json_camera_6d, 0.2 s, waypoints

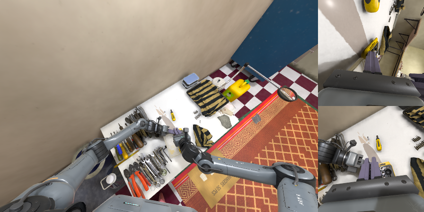R 116 168 727, -21 -34 92, 97 -21 14, 8. L 116 207 835, 87 29 39, 47 -31 -82, 0. Base. Camera 881, 0 -41 -91
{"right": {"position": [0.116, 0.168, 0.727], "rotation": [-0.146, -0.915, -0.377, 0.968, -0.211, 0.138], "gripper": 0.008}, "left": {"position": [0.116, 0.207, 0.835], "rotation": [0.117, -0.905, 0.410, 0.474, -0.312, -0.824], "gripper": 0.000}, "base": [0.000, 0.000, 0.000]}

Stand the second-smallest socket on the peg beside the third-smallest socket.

{"right": {"position": [0.142, 0.213, 0.733], "rotation": [-0.057, -0.918, -0.393, 0.984, -0.119, 0.135], "gripper": 0.000}, "left": {"position": [0.113, 0.213, 0.841], "rotation": [0.116, -0.905, 0.408, 0.492, -0.305, -0.816], "gripper": 0.000}, "base": [0.000, 0.000, 0.000]}
